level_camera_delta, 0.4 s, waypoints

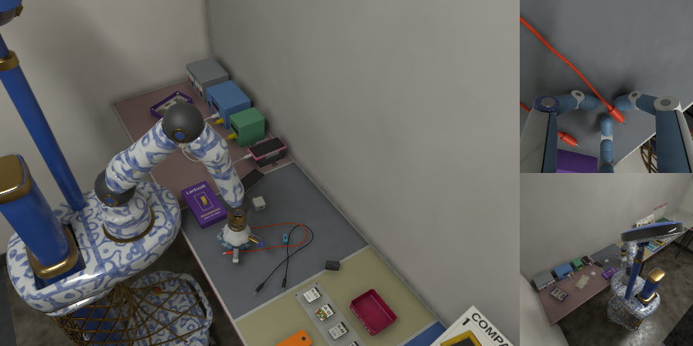R -81 1177 745, -7 100 -2, -86 -7 -51, 26, tips 0 -21 132, 18 11 132, -18 11 132. Base. Camera 1180, 0 73 69, 100 0 0

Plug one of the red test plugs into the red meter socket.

R500504500500500500501t500500500i500500500m500500500 B500500500
